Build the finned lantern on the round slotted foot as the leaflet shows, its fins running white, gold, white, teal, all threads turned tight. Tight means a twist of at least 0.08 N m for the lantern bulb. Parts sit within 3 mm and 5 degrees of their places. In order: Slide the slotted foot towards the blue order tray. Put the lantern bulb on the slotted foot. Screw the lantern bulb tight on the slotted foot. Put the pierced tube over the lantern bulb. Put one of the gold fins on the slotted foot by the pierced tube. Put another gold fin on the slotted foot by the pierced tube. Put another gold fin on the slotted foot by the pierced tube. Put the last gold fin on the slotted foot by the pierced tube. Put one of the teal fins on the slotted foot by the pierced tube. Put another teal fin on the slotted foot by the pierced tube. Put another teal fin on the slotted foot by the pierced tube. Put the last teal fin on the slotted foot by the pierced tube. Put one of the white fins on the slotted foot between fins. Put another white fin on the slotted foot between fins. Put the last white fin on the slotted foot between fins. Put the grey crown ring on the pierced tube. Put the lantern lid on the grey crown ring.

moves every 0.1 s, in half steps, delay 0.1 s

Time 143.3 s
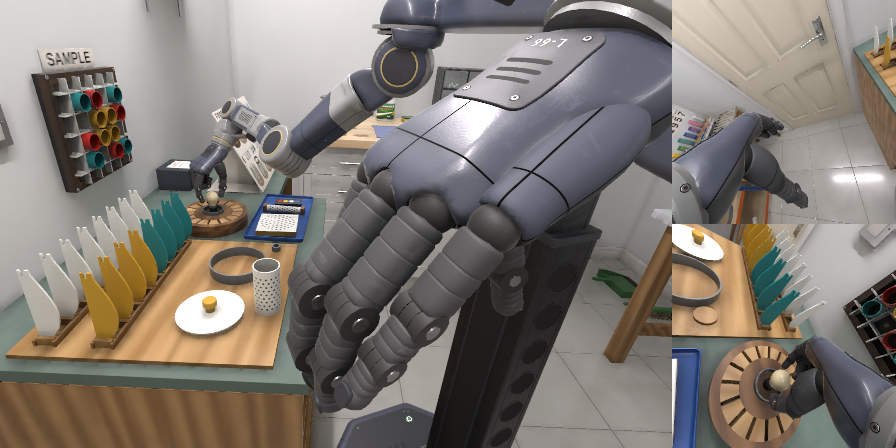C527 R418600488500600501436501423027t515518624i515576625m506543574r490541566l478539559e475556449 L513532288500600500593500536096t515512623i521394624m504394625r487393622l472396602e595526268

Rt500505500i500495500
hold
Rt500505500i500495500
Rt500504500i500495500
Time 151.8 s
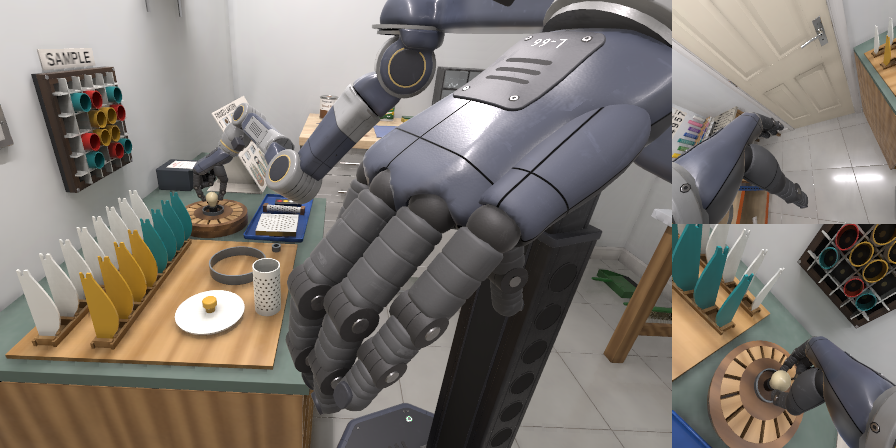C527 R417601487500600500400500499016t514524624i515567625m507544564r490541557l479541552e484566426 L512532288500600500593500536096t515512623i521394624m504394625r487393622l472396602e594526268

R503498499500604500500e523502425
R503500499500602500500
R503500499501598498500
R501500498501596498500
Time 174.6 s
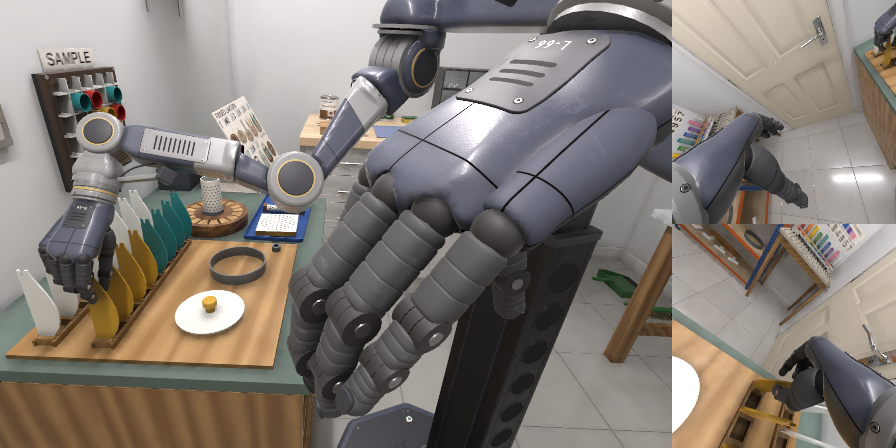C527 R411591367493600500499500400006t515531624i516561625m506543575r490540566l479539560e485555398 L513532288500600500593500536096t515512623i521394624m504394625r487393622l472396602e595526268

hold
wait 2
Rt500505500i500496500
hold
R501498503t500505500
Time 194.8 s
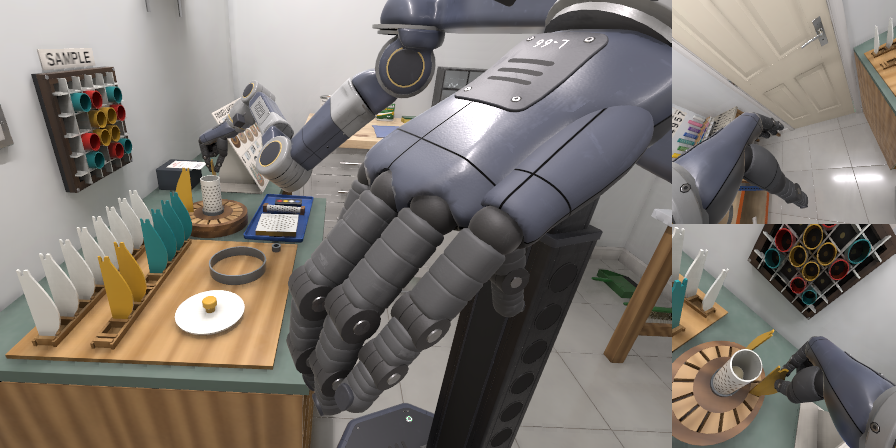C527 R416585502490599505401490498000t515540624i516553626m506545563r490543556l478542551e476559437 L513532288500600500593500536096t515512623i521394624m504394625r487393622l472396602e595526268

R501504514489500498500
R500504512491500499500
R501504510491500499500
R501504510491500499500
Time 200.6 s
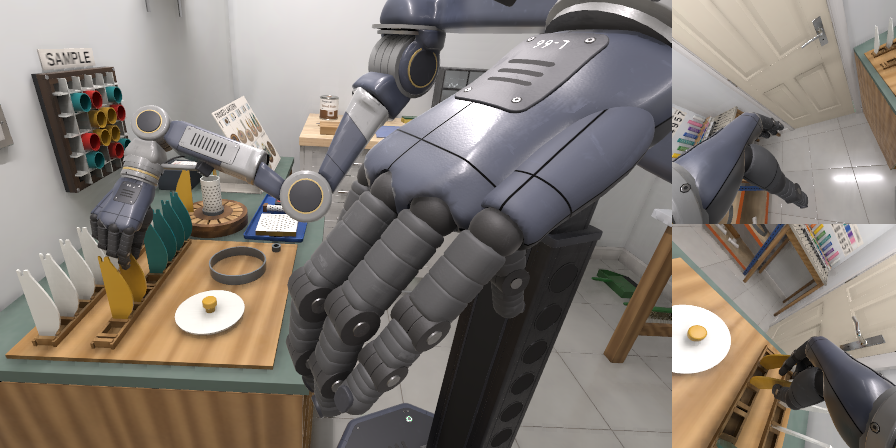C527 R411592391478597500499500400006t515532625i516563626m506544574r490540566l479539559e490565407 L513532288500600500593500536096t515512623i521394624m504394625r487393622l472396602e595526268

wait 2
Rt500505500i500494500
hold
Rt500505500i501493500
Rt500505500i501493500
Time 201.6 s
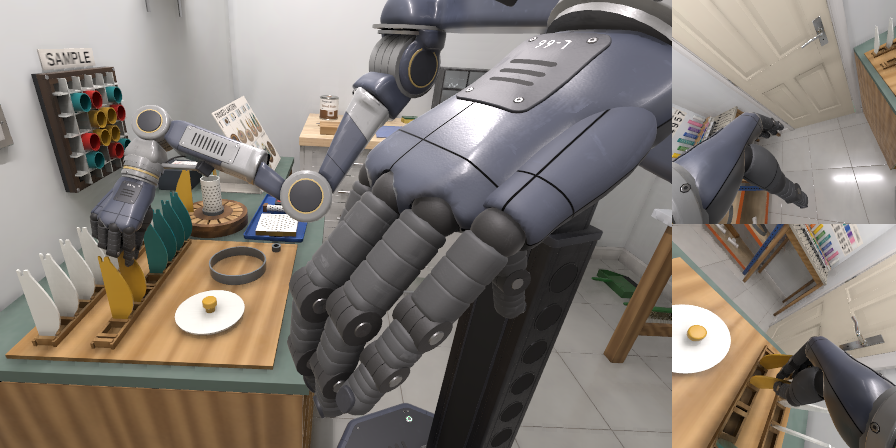C527 R411591391478597501499500400000t515536624i517552626m506544574r490540566l479539559e490565407 L513532288500600500593500536096t515512623i521394624m504394625r487393622l472396602e595526268

Ri500499499m500500497r500500497l501500497
Rt501508498i500499499m500500497r500500497
Ri500499499m500500497r500500497l501501498
Ri500499499m500500497r500500497l500500498
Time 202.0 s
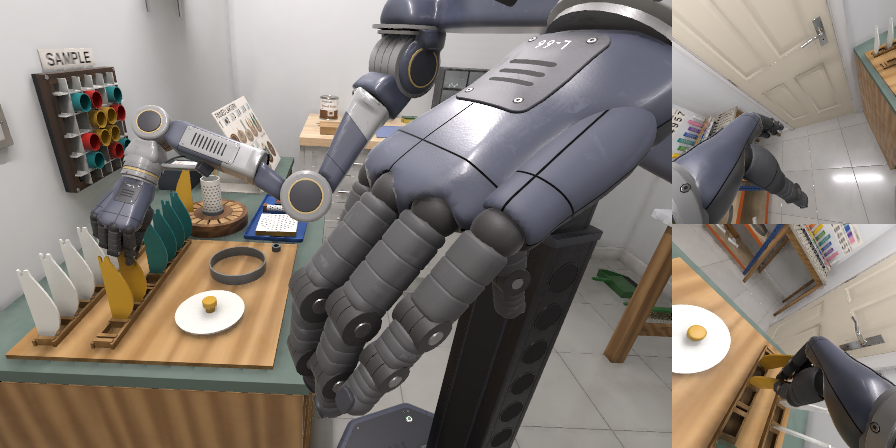C527 R411591391478597500499500400000t515537624i517550625m506544570r490540562l479539556e490565407 L513532288500600500593500536096t515512623i521394624m504394625r487393622l472396602e595526268

R501482503i501499498m500500497l500500498
R501452503499504502500m500500497r500501498l500501498e487484486
R502424501499514502500t501510497i501494497
R503406499499524502500t501508498i501491497m500501498r500501498l500501499
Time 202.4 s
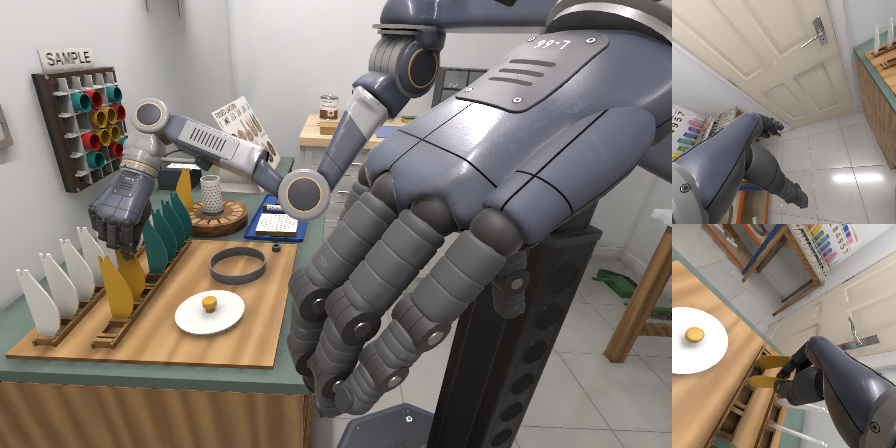C527 R411585391477597501497500400000t515539624i517554625m506544566r490541559l479540553e488562405 L513532288500600500593500536096t515512623i521394624m504394625r487393622l472396602e595526268

R503398502498532503500l500501499
R503396506498534503500i502489497r499501498
R503404515500534504500t501508498m500500499l500501499e485468475
R505418531500536504500
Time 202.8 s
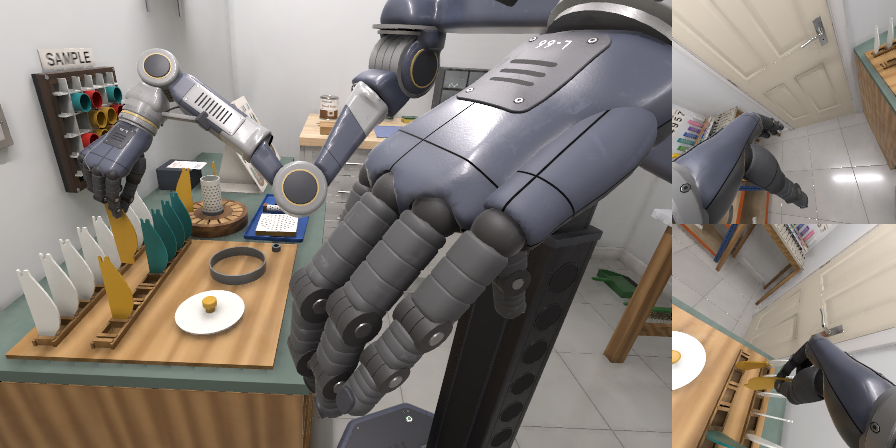C527 R412562392475597505473498404000t515539624i517553626m506545564r490542557l478541552e486557400 L513532288500600500593500536096t515512623i521394624m504394625r487393622l472396602e595526268

R508436549500536504500t501509497m500500499r500501499l500500499
R512456567501536503500
R511472585501536503500
R512486598500534504500
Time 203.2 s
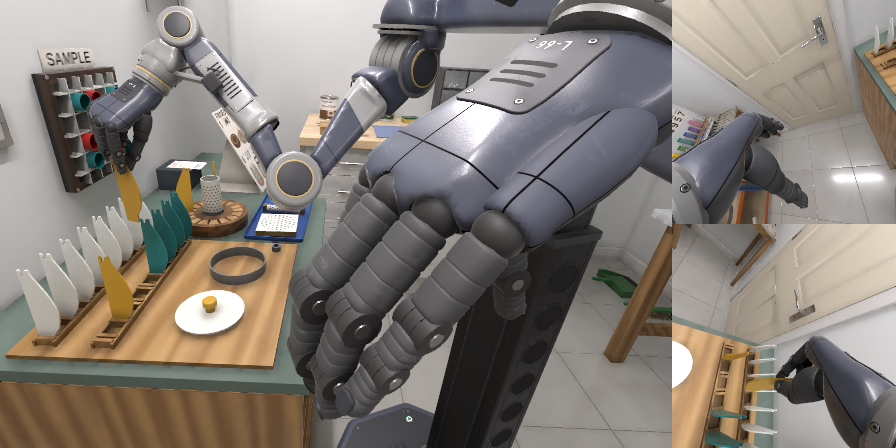C527 R413550404474596513447497415000t515539624i517552626m506545563r490542556l478542551e484555400 L513532288500600500593500536096t515512623i521394624m504394625r487393622l472396602e595526268

R516496604500534504500e494510522
R517498605502534504500e492508521
R516498604503534502500e489506526
R516498604502534504500e488504528
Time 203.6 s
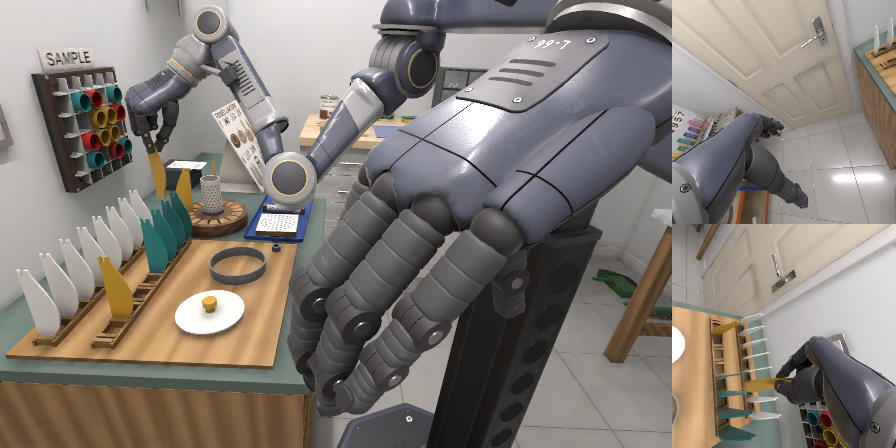C527 R417548427475595520427495432000t515539624i517552626m506545563r490543556l478542551e482557406 L513532288500600500593500536096t515512623i521394624m504394625r487393622l472396602e595526268

R514504603502534504500
R512512598503536502500
R510526587503536502500
R508544574502536504500t503509497i501491496m500500499
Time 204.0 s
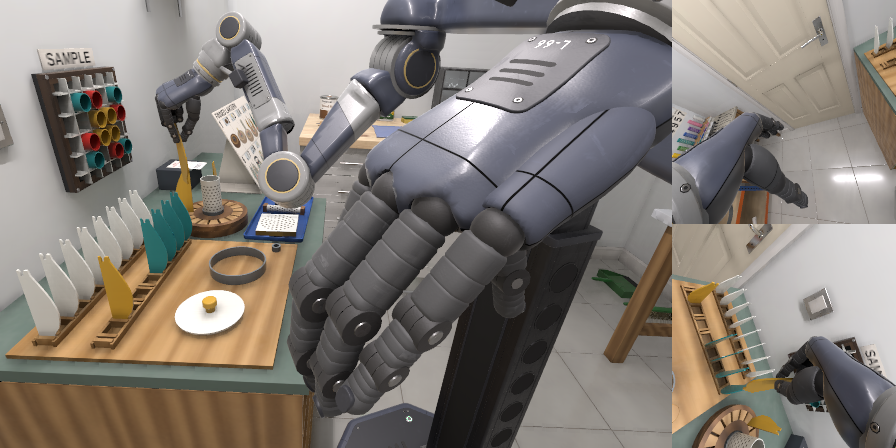C527 R420550449480594527411494454000t515539624i517552626m506545563r490543556l478542551e482560412 L513532288500600500593500536096t515512623i521394624m504394625r487393622l472396602e594526268

R504564560504536505500
R502582545505536503500
R499590534503534502500e574548497
R498590527503530502500e571540497
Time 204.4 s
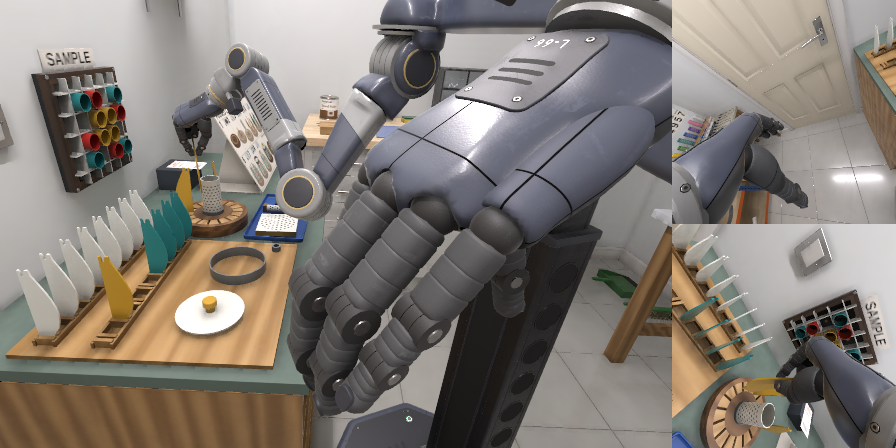C527 R420566461487593534402493480000t515540624i517553625m506545562r490543556l478542551e494570413 L513532288500600500593500536096t515512623i521394624m504394625r487393622l472396602e594526268

R499576518503524502500
R498556511503514502500
R500532504501506503500
R501514503
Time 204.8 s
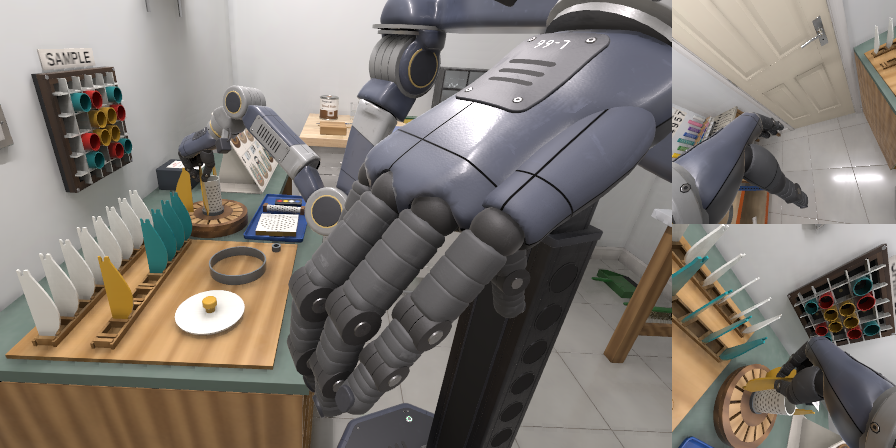C527 R420581465491592538400492495000t515540624i517553625m506545562r490543556l478542551e504576414 L513532288500600500593500536096t515512623i521394624m504394625r487393622l472396602e595526268

hold
R502500501
hold
hold
hold
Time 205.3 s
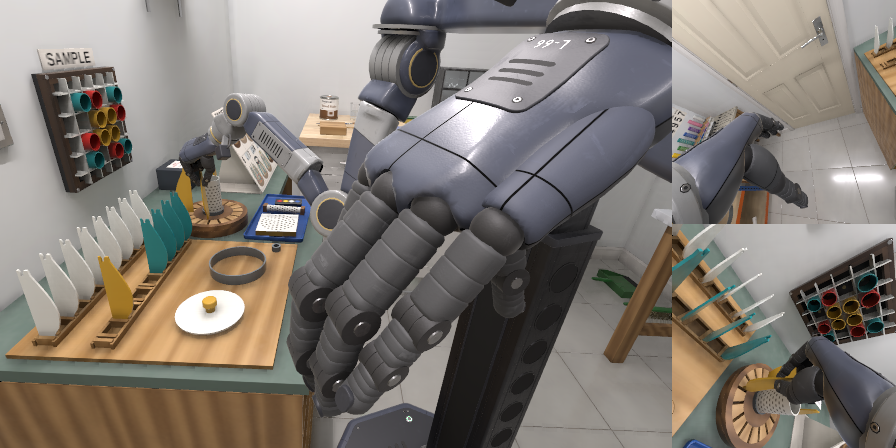C527 R420582465490592538400492495000t515540624i517553625m506545562r490543556l478542551e505576414 L513532288500600500593500536096t515512623i521394624m504394625r487393622l472396602e594526268

R502502501502502501500
R503508499503504502500
R503510499503504502500
R501508498
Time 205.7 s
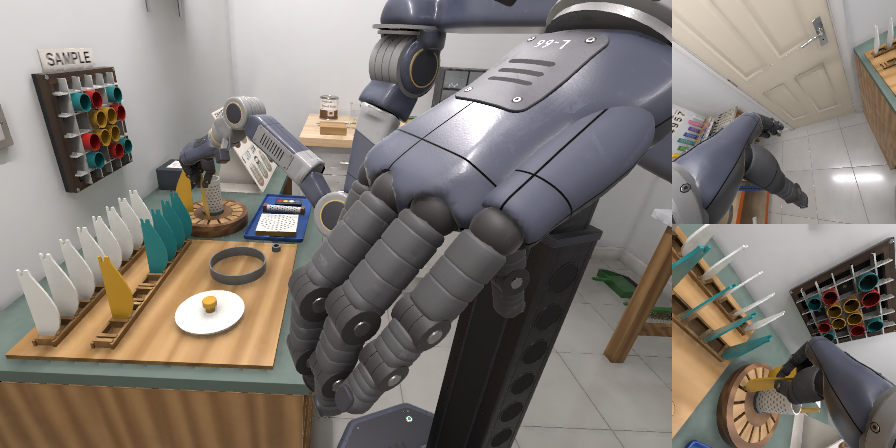C527 R420583465490591539400491497000t515540624i517553625m506545562r490543556l478542551e506576414 L513532288500600500593500536096t515512623i521394624m504394625r487393622l472396602e595526268

R502510501502502501500
R502510501
R502508501
R501506498
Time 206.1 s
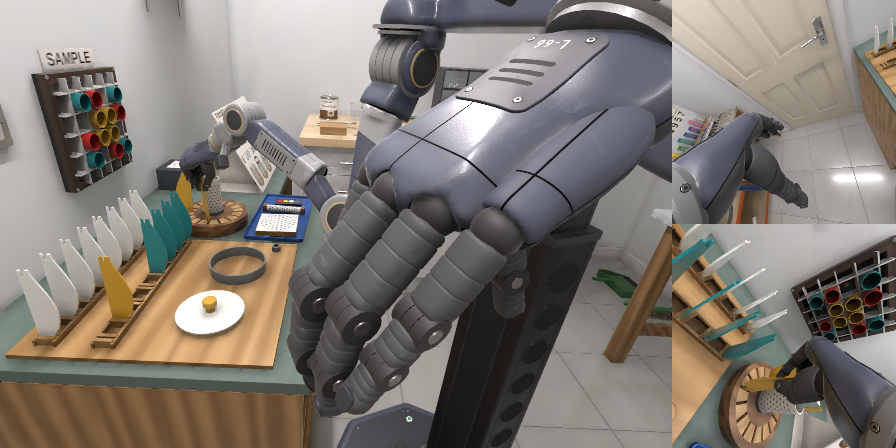C527 R420585465490591541400490498000t515540624i517553625m506545562r490543556l478542551e509578415 L513532288500600500593500536096t515512623i521394624m504394625r487393622l472396602e594526268

R503502495
R503500499496500500500
R500500507491500499500
R499502513489500498500
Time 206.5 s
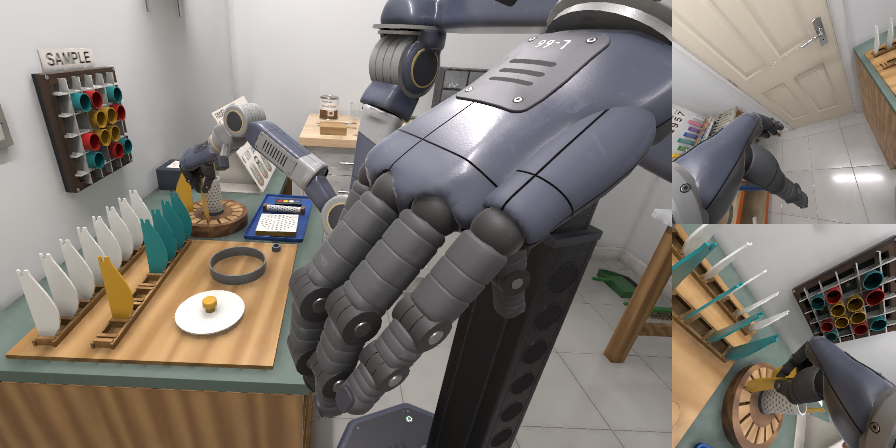C527 R420586464491592538400490498000t515540624i517553625m506545562r490543556l478542551e509577415 L513532288500600500593500536096t515512623i521394624m504394625r487393622l472396602e594526268

R499502513488500500500
R501502514488500500500
R502504513489500498500
R500504512491500499500
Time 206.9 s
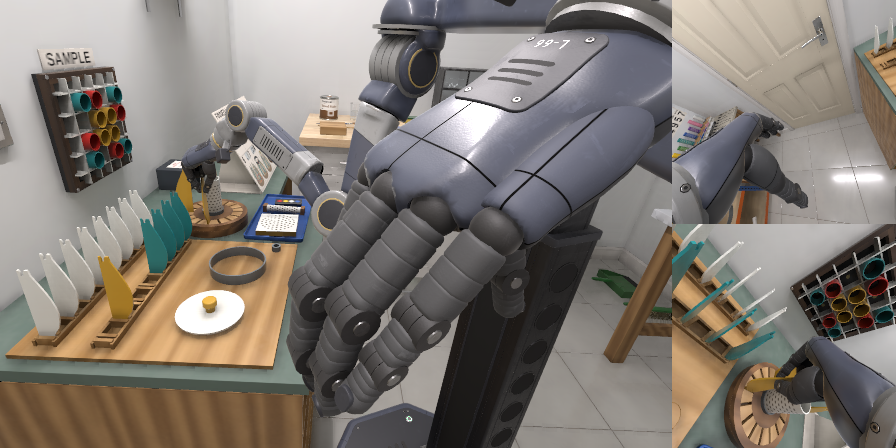C527 R420587467491595530400491499000t515540624i517553625m506545562r490543556l478542551e504576415 L513532288500600500593500536096t515512623i521394624m504394625r487393622l472396602e595526268

R500504512494500499500
R501506510496500500500
R501508505
R501510505497500501500
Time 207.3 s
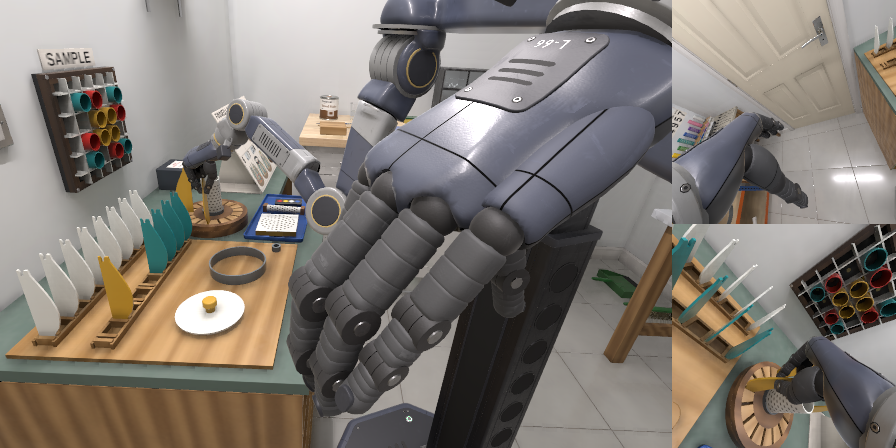C527 R420588468492596526400491499000t515540624i517553625m506545562r490543556l478542551e503576416 L513532288500600500593500536096t515512623i521394624m504394625r487393622l472396602e595526268

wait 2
R502504501
hold
Rt502506498i500493498
Rt501502499i500497499
Rt500499500i500501500
Rt501498500i501502500
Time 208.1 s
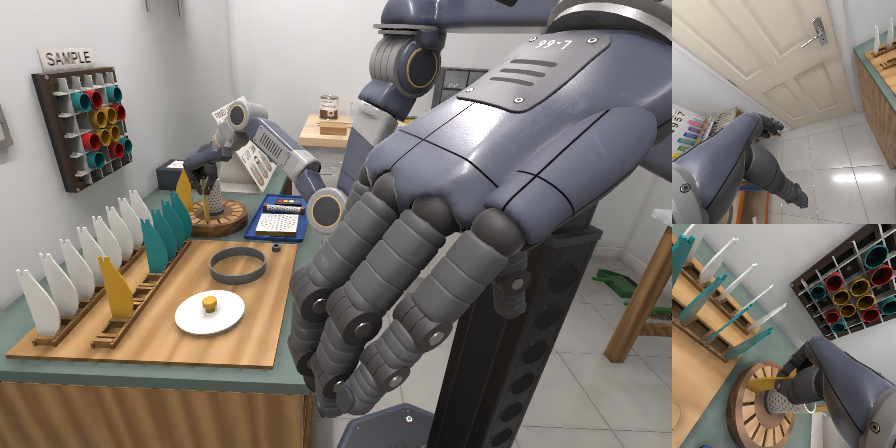C527 R420589468491596525400491499000t515539624i516553626m506545562r490543556l478542551e503576416 L513532288500600500593500536096t515512623i521394624m504394625r487393622l472396602e594526268

Rt500497500i500503500
Rt500496500i500504500
Rt500494500i499507500m500500502r500499504l500499503
Ri499506500m500499507
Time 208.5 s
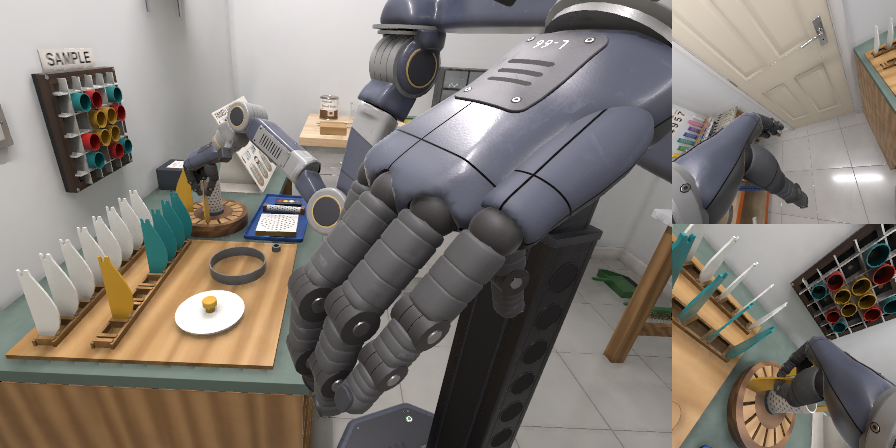C527 R420589468491596525400491499000t515535624i517557626m506545562r490543556l478542551e503576416 L513532288500600500593500536096t515512623i521394624m504394625r487393622l472396602e594526268

Rm500499505r500497505l501498506
Ri499501500m500497505r500499505
Ri499500500m500500505r500499505l500500503
Rm500500505r500501503l500500502
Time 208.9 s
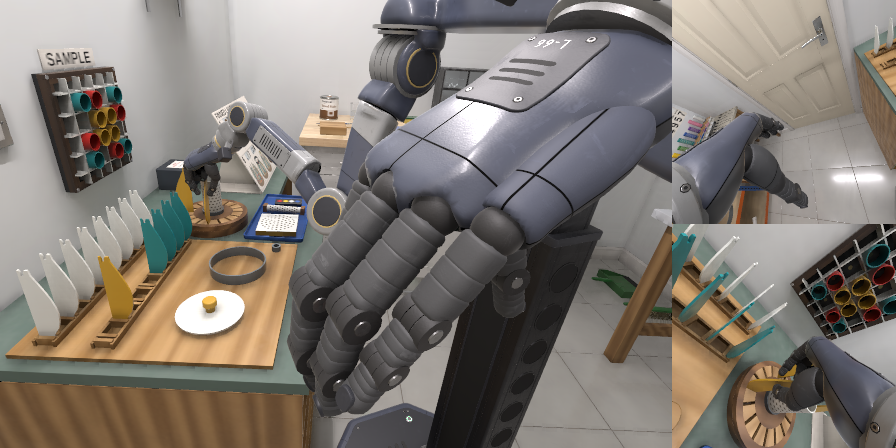C527 R420589468491596525400491499005t515532624i516562626m506542569r490540563l479539557e503576416 L513532288500600500593500536096t515512623i521394624m504394625r487393622l472396602e595526268

R502498501r500500502
Rm500500502
R501494498l501500501
R503476483
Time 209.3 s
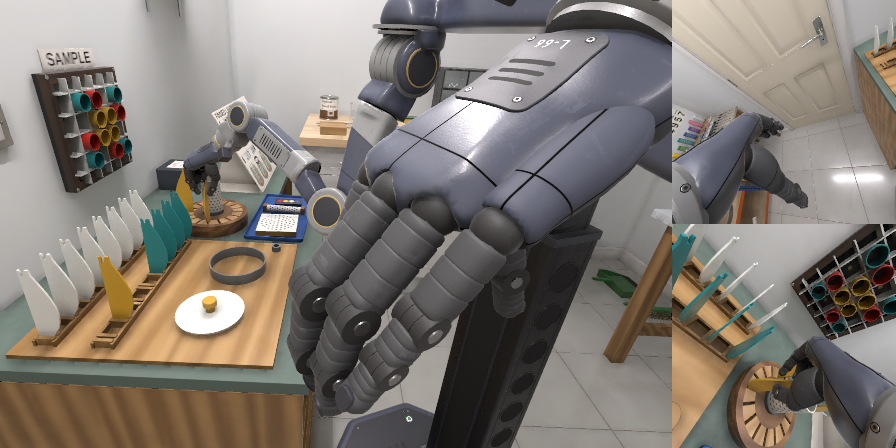C527 R420589468491596525400491499006t515532624i515562626m506543573r490540566l478539559e503576416 L513532288500600500593500536096t515512623i521394624m504394625r487393622l472396602e595526268

R505452464498502499500m500501501e488488477
R506424466497514498500e465472465
R503404479492524498500e441456463
R501402482489530498500e435448464
